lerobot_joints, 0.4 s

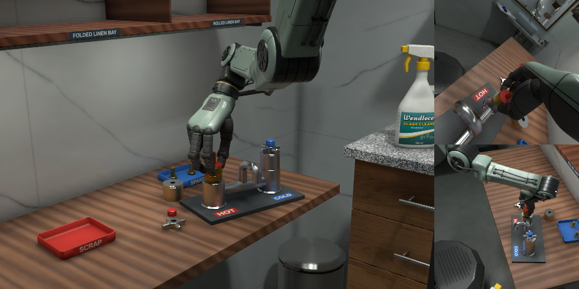R joints 47 30 58 30 -109 -124, 472 -296 114, 1 0 -100, 16 99 0, 29, tips 20 31 148, 33 79 150, 7 80 149, -13 51 67. Torso joints 818. Camera -122 720 517, 48 -83 -29, -87 -49 -1
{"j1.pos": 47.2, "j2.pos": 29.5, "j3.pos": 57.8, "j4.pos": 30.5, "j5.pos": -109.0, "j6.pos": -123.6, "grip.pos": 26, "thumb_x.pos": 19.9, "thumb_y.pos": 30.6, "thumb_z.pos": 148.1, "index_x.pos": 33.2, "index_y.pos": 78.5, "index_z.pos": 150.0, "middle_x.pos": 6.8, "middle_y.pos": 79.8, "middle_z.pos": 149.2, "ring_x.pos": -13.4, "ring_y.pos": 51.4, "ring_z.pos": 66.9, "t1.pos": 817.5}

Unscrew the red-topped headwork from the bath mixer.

{"j1.pos": 45.7, "j2.pos": 32.1, "j3.pos": 53.5, "j4.pos": 27.2, "j5.pos": -110.9, "j6.pos": -130.4, "grip.pos": 13, "thumb_x.pos": 22.8, "thumb_y.pos": 74.2, "thumb_z.pos": 129.6, "index_x.pos": 27.6, "index_y.pos": 53.6, "index_z.pos": 141.0, "middle_x.pos": 6.8, "middle_y.pos": 58.7, "middle_z.pos": 140.2, "ring_x.pos": -13.4, "ring_y.pos": 50.6, "ring_z.pos": 67.4, "t1.pos": 817.6}
